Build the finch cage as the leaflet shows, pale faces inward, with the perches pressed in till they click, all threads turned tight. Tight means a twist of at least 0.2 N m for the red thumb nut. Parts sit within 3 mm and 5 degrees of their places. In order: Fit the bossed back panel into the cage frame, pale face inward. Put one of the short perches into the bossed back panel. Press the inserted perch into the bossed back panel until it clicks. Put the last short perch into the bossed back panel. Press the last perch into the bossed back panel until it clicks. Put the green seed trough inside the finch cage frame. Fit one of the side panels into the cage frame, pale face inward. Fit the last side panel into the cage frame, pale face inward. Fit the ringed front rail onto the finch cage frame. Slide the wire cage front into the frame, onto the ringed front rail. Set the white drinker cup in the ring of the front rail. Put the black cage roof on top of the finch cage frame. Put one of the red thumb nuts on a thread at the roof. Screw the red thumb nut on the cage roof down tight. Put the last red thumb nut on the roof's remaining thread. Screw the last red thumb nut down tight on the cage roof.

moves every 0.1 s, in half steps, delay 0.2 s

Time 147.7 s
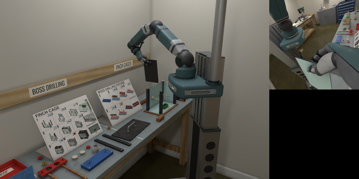C518 R528584681582555481465521409000t516533625i521548621m504547619e536515648

B500500485
R498498496
hold
R498500498
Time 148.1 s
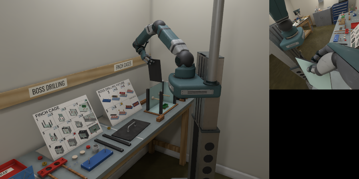C518 R535584685580555476458522412000t516533625i521548621m504547619e542515653

R498500500500500500500
hold
hold
hold
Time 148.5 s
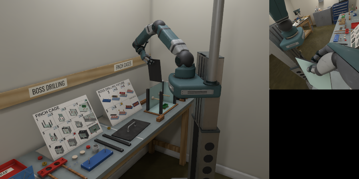C518 R534584685580554476459522411000t516533625i521548621m504547619e541515653

R497516490502498500500
R496534482
R495538478502498500500
R496532482502498500500
R497518490
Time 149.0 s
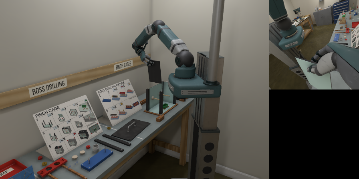C518 R534587683581554477460522411000t516533625i521548621m504547619e540515652

R499506496
hold
hold
R489518493506502497500
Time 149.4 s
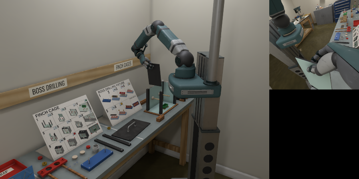C518 R533592680581554479461523411000t516533625i521548621m504547619e539515652

R478536487511502492500
R478542487509502493500
R485540492505500495500
R496534497
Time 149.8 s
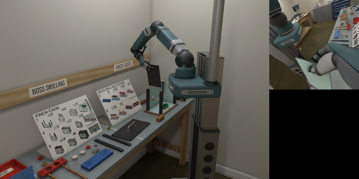C518 R531596679582553480461528412000t516533625i521548621m504547619e537516651

R500528500502500500500
R502524502
R500520502
R500512500
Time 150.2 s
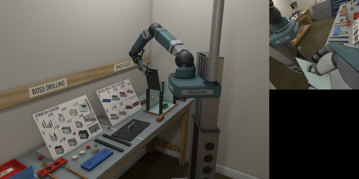C518 R529603678584552481461531413000t516533625i521548621m504547619e535520652

hold
hold
hold
R515504518491498507500
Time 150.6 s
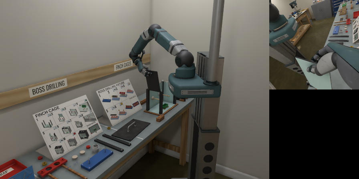C518 R529606678584552481461531413000t516533625i521548621m504547619e535521653

R527506535480494515500
R532510544476494517500
R532520542476494515500
R522540531479496513500
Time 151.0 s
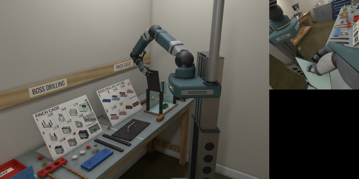C518 R531606681581555479462523411000t517533625i521548621m504547619e536524656

R513560519487498510500i499496498m501499499
R503572508t497528489i499494497m501498498
R498582500t495528489i499491496
R496586499t494527489i499486493m500493496
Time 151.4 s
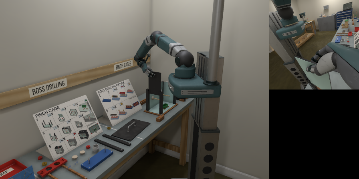C518 R537614688576559473463507407000t518533625i521548621m504548619e539535663

R496586499t494527489i499485492m500490494
R496584499t493527488i499484490m500487492
R498584498
R498578498
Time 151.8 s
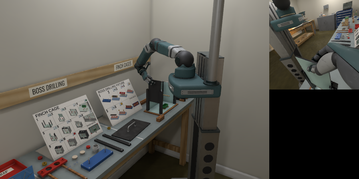C518 R537631689576559473462506408000t516535625i520549621m504549619e538549666

R498568498t500527489i501494498m500496498
R498548500i501492497m500494497
R498530498i500489495m500492496
R496512499i497486493m501490494
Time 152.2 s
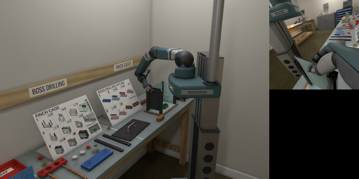C518 R537648689576559473462506408000t515534625i520549621m505549619e537564667

Ri495485491m501488492
Rt497528489i494489494m502487491
hold
Rt501521493i497491496m501498499
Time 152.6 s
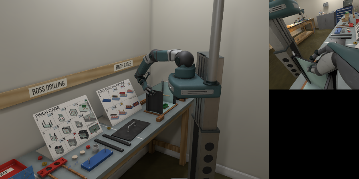C518 R537652689576559473462507408000t516533625i525549622m503548619e537568667

Rt500507498i497497498m500500499
R498500498498498500500t500499500i498500500m499501500
Rt500497500i500502500m499503500
Rt500495500i500504500m499505501
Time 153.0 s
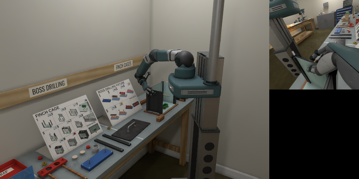C518 R537652689576559473462507408001t516533625i526549622m504548619e537567667

Rt499487499i500519502m499517504
Rt499487499i499520503m500517505
Rt499489498i497514502m501514504
Rt499497499i497505501m502508502
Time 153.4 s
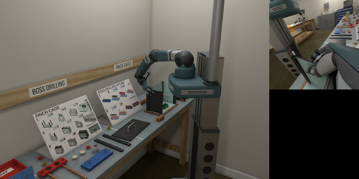C518 R537652688576559473463506407014t516527625i525556623m502556621e537568667

R500494500t500503500i497501501
R500472500
R500444502t500504500i499501500
R502424502502502500500t500502500
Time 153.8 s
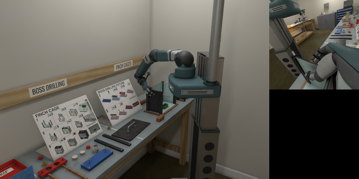C518 R536651688576559473463506407037t515518624i522571625m504570625e537567666

R502416500
R502422500
R500438500
R500464500
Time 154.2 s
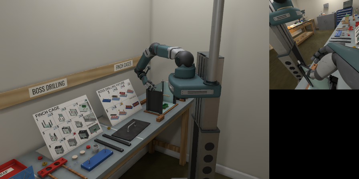C518 R537637689576559474463507407034t515522624i521571625m504571625e537553666

hold
hold
R500500500
R500500500 B500500499
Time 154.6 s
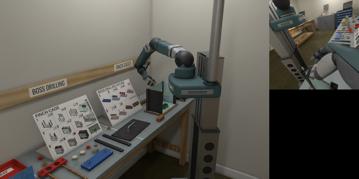C518 R537629689576559474463507407034t515522624i521572625m504571625e538546665

B500500494
B499500483
B499500470
R502500502 B499500458
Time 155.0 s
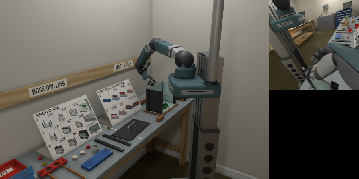C518 R538629689576559473462507408034t515522624i521572625m504571625e538546666

B499500448
B498500438
R502500500 B497500431
B497500425
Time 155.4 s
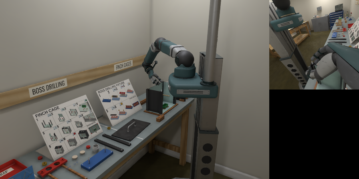C518 R551629695572559463450507414034t515522624i521572625m504571625e548546671

R503500501 B498500422
B498500421
B497500422
B497500424
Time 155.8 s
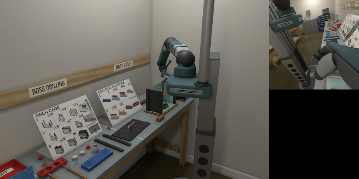C518 R577629701561559448432506427034t515522624i521572625m504571625e567546678

B498500429
B498500435
B498500444
B498500454
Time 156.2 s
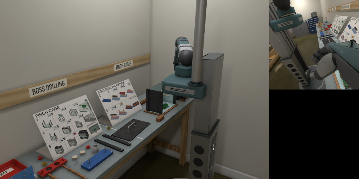C518 R603629701549559436418506444034t515522624i521572625m504571625e588547681

R499498499 B499500464
B499500476
R496500502 B500500489
hold
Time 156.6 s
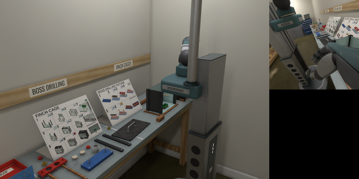C518 R617628699540559430411506455034t515522624i521572625m504571625e602546680

R497500500
hold
hold
hold
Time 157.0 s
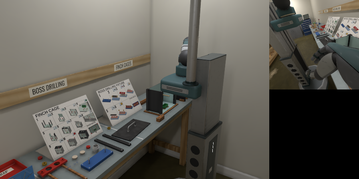C518 R618629699540559430411507455034t515522624i521572625m504571625e604546680

R500506500
R500518500e500518500
R500532500e500534500
R500544500e500546500
R500554500e500552500
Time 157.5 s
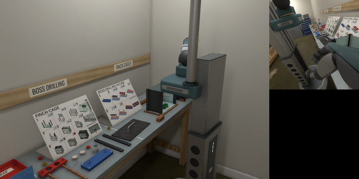C518 R618630699540559430411507455034t515522624i521572625m504571625e604548680

R500556500e500554503
R500546500e500544500
R500538500e500538500
R498538499e500538500
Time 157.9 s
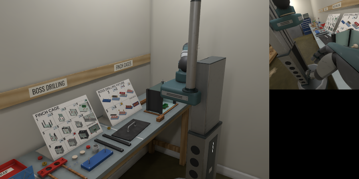C518 R618641698540559430411506455034t515522624i521572625m504571625e604559680

R500538500e500538500
R500536500e500536500
R500536500e500538500
R500540500e500540500
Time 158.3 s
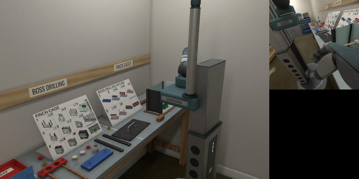C518 R618650698540559430411507455034t515522624i521572625m504571625e604567680

R500534500e500536500
R500522500e498524499
hold
hold
